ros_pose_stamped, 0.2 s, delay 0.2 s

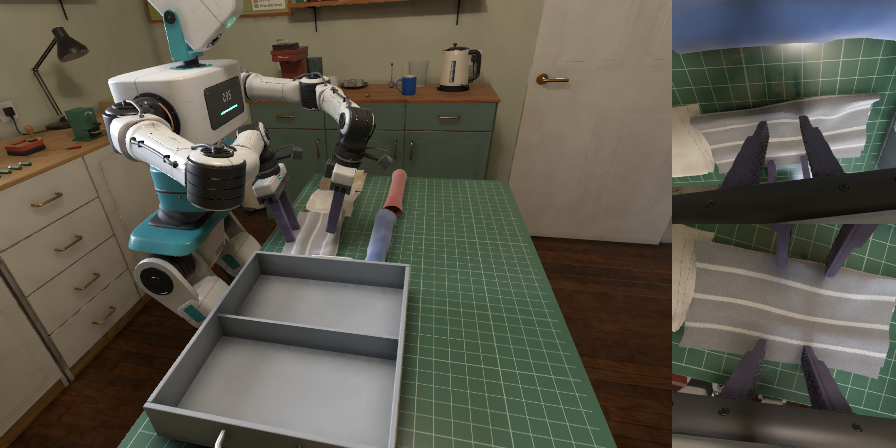R 315 -115 17, 24 1 -97, 5 -100 0, 48. L 425 -119 50, -26 0 -97, 3 -100 -1, 42. Base. Camera 589 -904 508, -17 85 -50, 98 17 -5
right_pose: {position: {x: 0.3150, y: -0.1155, z: 0.0170}, orientation: {x: -0.992, y: -0.025, z: -0.123, w: 0.003}}
right_gripper: {position: 0.0482}
left_pose: {position: {x: 0.4248, y: -0.1190, z: 0.0504}, orientation: {x: -0.992, y: -0.015, z: 0.129, w: 0.001}}
left_gripper: {position: 0.0421}
base: {forward: 0.0000, left: 0.0000, turn_left: 0.000}

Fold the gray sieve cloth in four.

right_pose: {position: {x: 0.3149, y: -0.1156, z: 0.0127}, orientation: {x: -0.992, y: -0.024, z: -0.124, w: 0.003}}
right_gripper: {position: 0.0451}
base: {forward: -0.0001, left: 0.0000, turn_left: 0.000}
